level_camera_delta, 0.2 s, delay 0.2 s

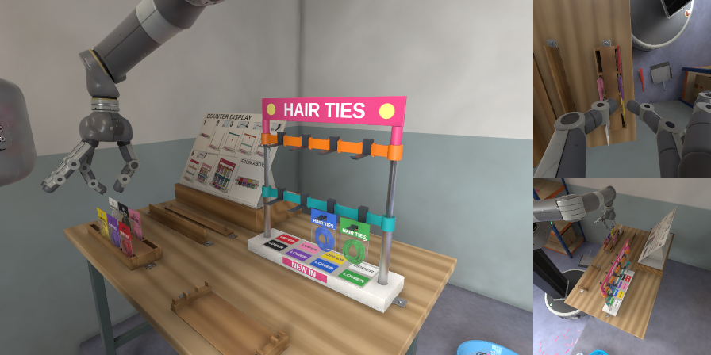R -389 197 709, -4 99 -10, -77 -9 -63, 15, tips 0 -20 176, 30 122 159, 0 18 178, -30 122 160. Base. Camera 375, 0 25 97, 100 1 0

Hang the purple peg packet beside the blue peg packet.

R481553505494485501501t500500500i500503497m500500500r500504496 B500500500
